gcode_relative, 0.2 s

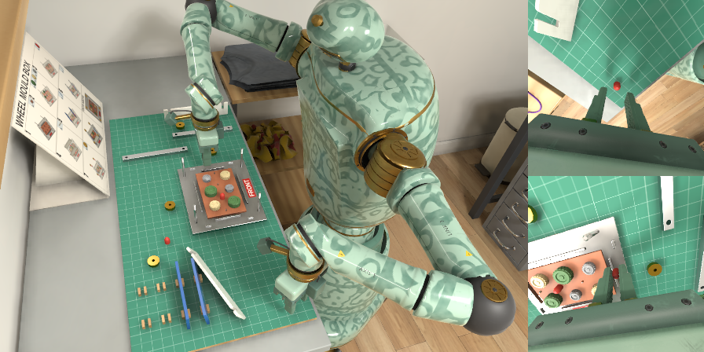R 441 -90 58, 0 -1 -100, -4 -100 1, 12. L 348 369 49, 0 0 -100, -86 -50 0, 31. Base. Camera 598 776 867, -25 -67 -70, -95 29 6

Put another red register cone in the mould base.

T1 G91 G1 X-9.1 Y18.9 Z-4.5 A-0.4 B0.3 C-1.7 S0.0
